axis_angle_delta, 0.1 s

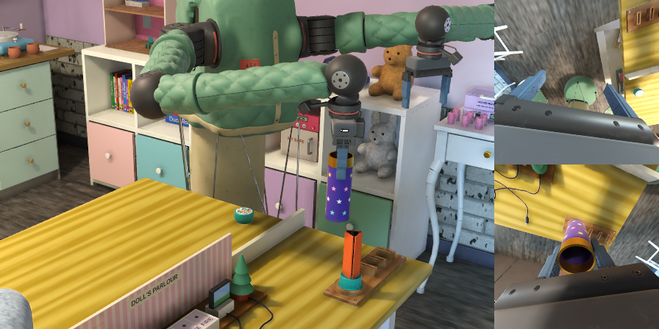R 951 -169 294, 0 1 -100, -89 47 1, 53. L 700 229 337, 0 0 -100, 0 -100 0, 110. Base. Camera 2237 -949 873, -86 37 -36, 39 92 1

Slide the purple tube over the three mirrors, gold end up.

right position: 3.1 2.0 -0.9; rotation: -0.09 -1.00 -0.02 0.5; gripper: 5.2
left position: 0.0 0.0 0.0; rotation: 0.16 -0.99 -0.05 0.1
base: 0.0 0.0 0.0
